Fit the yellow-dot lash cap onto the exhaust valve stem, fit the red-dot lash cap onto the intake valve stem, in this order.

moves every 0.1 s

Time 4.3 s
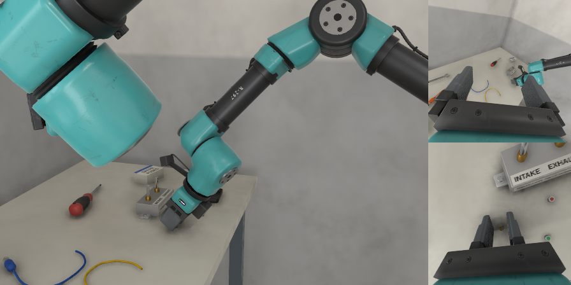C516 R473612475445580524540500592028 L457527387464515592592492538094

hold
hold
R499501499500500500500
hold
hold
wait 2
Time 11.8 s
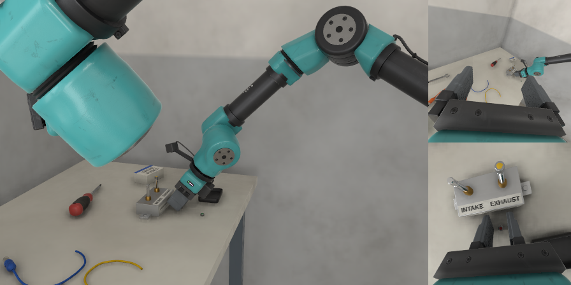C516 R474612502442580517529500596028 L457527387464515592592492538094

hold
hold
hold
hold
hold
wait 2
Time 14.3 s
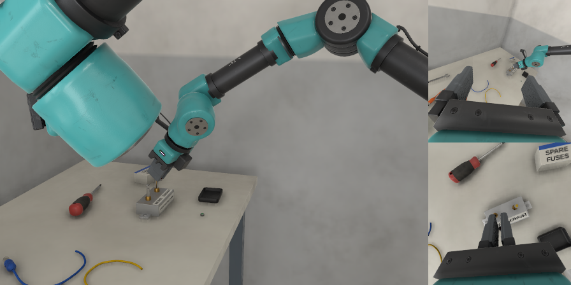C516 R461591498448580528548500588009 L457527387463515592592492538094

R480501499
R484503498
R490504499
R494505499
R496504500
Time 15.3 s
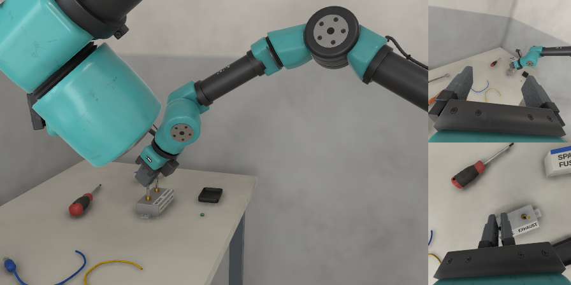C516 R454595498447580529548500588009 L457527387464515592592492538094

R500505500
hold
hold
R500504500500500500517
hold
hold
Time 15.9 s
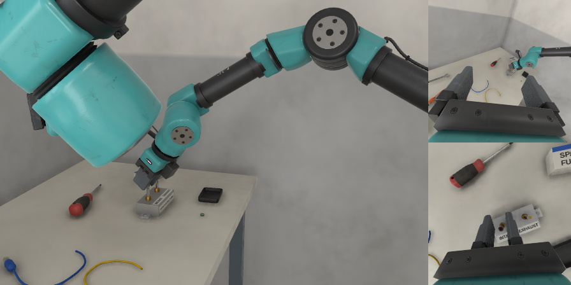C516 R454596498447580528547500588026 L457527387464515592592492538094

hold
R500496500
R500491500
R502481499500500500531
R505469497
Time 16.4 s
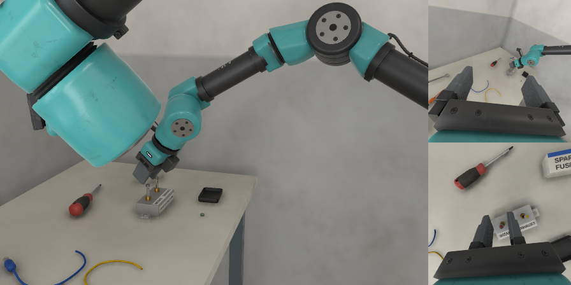C516 R455592498447580529548500588029 L457527387464515592592492538094

R510462494500500500540
R517465490500500500540
R522470488500500500540
R522476488500500500538
R518482490
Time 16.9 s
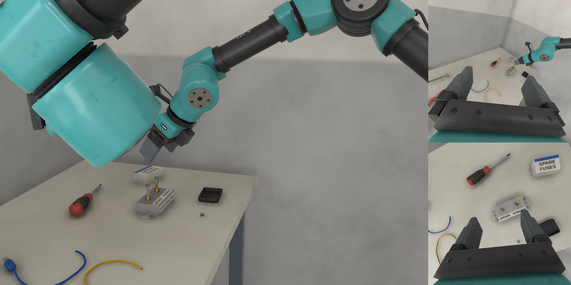C516 R464575492447580529548500588074 L457527387464515592592492538094

R512489493
R507495497
R503498499
hold
hold
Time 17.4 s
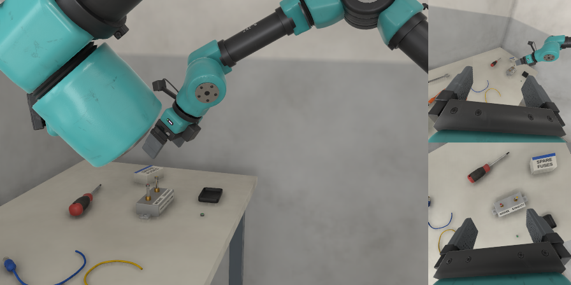C516 R468571490447580529548500588094 L457527387464515592592492538094

hold
hold
hold
hold
hold
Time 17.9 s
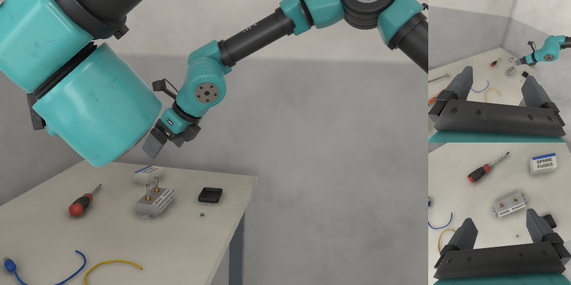C516 R468571490447580529548500588094 L457527387464515592592492538094

done
